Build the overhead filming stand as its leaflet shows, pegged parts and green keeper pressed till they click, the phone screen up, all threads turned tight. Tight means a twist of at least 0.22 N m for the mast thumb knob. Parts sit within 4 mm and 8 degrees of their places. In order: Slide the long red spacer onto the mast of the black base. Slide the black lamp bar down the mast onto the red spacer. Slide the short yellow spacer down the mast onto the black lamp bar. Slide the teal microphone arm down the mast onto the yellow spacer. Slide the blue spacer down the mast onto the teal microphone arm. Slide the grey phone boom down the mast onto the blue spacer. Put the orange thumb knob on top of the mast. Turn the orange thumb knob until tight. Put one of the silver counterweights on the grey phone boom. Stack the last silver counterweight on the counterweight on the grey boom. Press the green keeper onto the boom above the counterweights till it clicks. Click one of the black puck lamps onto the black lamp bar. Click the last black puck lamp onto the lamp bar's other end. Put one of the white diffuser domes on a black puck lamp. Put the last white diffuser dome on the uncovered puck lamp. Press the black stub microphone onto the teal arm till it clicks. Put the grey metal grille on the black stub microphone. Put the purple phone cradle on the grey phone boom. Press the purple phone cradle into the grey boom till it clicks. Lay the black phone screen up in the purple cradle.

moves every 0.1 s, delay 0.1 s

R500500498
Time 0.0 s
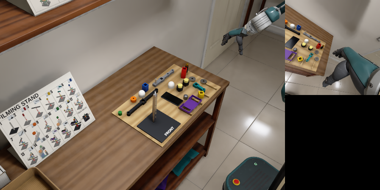C543 R626715570499600500437500577096t515488623i521606624m504606625r487607622l472604602e716635577

hold
Ri501500500r500489501l500498501
Ri502500500m501500500r500458494l502476507
Rm502500500r502436467l506446496
Rm502500500r503447447l507438468
Ri501500500r502475452l504461454
Rl502487462
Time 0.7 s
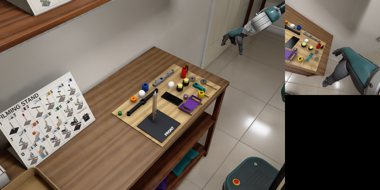C543 R626715570499600500437500577096t515488623i523606624m506606625r489543593l477552599e716635577

Rl500501484
Rl501500495
Rr500500499 B501503502
Rl501500498 B503510506
B506521512
